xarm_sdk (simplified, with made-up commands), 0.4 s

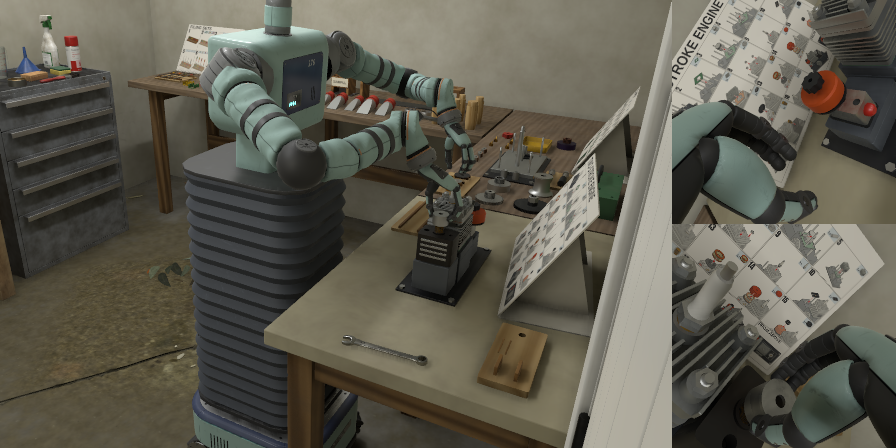R 485 -86 184, 0 -1 -100, 100 0 0, 29, tips 13 18 104, 18 59 105, 4 60 105. L 423 218 191, 0 0 -100, -91 42 0, 29, tips 13 -18 104, 17 -60 105, 3 -61 105. Base. Camera 826 -1275 694, -41 82 -41, 89 46 3
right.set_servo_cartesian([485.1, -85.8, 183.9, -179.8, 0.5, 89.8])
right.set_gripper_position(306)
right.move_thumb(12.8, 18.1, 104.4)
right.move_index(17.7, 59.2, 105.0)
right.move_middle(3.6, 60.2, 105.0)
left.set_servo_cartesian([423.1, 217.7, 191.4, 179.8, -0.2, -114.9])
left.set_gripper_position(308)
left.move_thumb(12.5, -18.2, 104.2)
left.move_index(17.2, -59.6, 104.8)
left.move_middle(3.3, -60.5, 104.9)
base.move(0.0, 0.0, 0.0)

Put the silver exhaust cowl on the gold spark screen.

right.set_servo_cartesian([484.5, -86.1, 167.1, -179.8, 0.6, 89.8])
right.set_gripper_position(142)
right.move_thumb(13.0, 26.6, 102.9)
right.move_index(17.4, 53.6, 104.0)
right.move_middle(3.4, 56.2, 104.0)
left.set_servo_cartesian([423.2, 217.8, 191.3, 179.8, -0.2, -114.9])
left.set_gripper_position(309)
left.move_thumb(12.6, -18.0, 104.2)
